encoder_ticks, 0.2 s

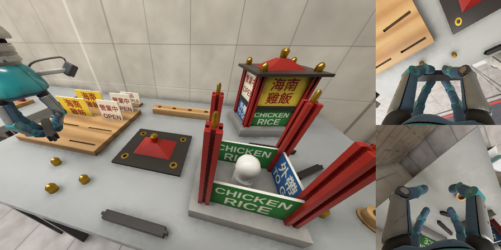R joints 81 88 -101 114 -89 60 120, 388 -416 131, 1 0 -100, -19 98 0, 55, tips 0 -34 123, 34 0 123, 0 34 123, -34 0 123. L joints 64 97 -83 136 -97 65 -17, 298 379 144, 0 -1 -100, 32 -95 1, 22, tips 0 18 122, 18 0 122, 0 -17 122, -17 0 123. Torso joints 418. Base. Head 15 35. Camera 162 23 307, 79 21 -57, 26 -97 0
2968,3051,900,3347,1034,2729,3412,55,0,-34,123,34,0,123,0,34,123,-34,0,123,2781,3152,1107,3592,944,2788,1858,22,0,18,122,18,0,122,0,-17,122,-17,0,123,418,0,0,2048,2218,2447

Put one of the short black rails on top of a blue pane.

2968,3050,900,3347,1034,2728,3412,55,0,-34,123,34,0,123,0,34,123,-34,0,123,2841,3072,1126,3622,963,2853,1874,7,0,11,119,7,1,117,0,-7,118,-5,1,117,418,0,0,2048,2217,2447
